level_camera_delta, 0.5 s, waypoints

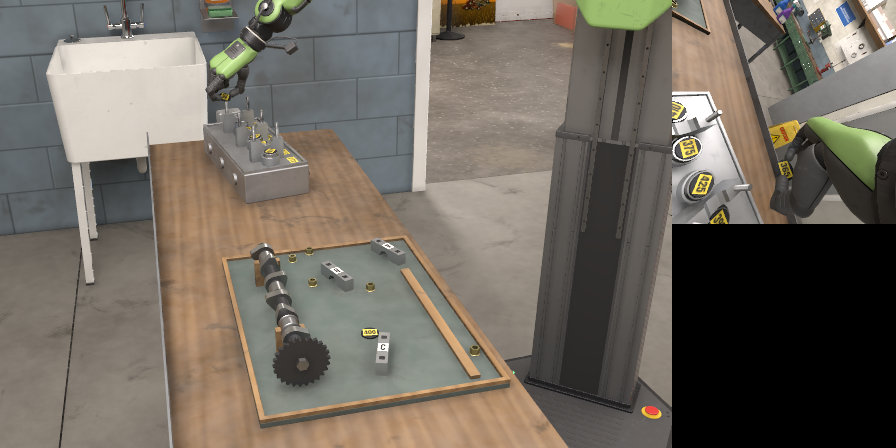R -262 515 1754, -28 92 29, -72 0 -70, 13, tips 17 27 107, 17 66 108, 6 44 66, -10 41 59. Base. Camera 1562, -1 43 90, 100 1 0

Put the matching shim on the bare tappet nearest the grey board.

R500500498500500500487t499502498i501496498m500500500r500501499 B497500435
